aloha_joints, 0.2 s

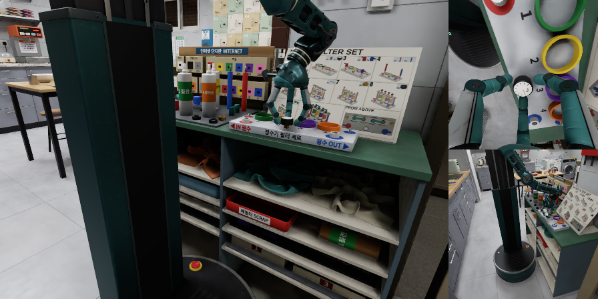R joints -73 25 48 17 -108 25, 157 344 820, 0 1 -100, 68 73 1, 44, tips 0 -30 152, 26 15 152, -26 15 153. Torso joints 825. Base. Camera 392 -348 983, -51 78 -35, 83 56 2
[-1.267, 0.431, 0.834, 0.292, -1.892, 0.444, 0.30, 0.000, -0.030, 0.152, 0.026, 0.015, 0.152, -0.026, 0.015, 0.153, 0.825, 0.000, 0.000, 0.000]

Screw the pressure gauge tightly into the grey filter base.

[-1.356, 0.473, 0.760, -0.004, -1.926, -0.005, 0.29, 0.000, -0.030, 0.152, 0.026, 0.015, 0.152, -0.026, 0.015, 0.152, 0.825, 0.000, 0.000, 0.000]
